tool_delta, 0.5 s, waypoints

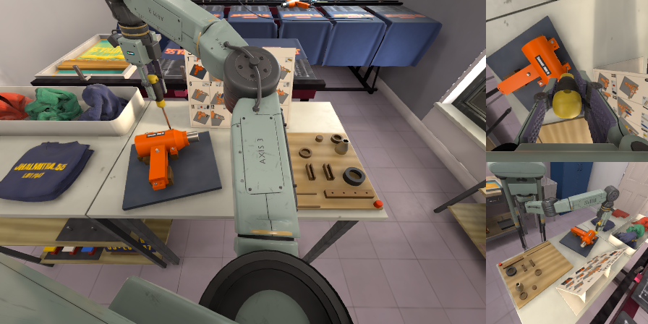R -270 305 545, -6 100 2, 25 0 97, 30. Base. Head 20 50. Camera 536, 0 77 64, 100 0 0

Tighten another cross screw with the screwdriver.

R499503504492500633491 B500500500
